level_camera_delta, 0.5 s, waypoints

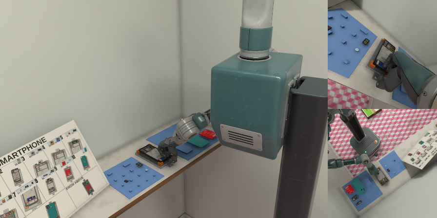R -21 762 1121, -2 100 1, -70 -3 71, 12, tips 17 26 106, 18 64 102, 6 43 74, -10 40 66, -21 39 59. Base. Camera 1630, -2 41 91, 100 5 0

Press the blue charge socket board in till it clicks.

R507519495499500497505t500500500i497509512m500500500r500500500l500500500 B500500500
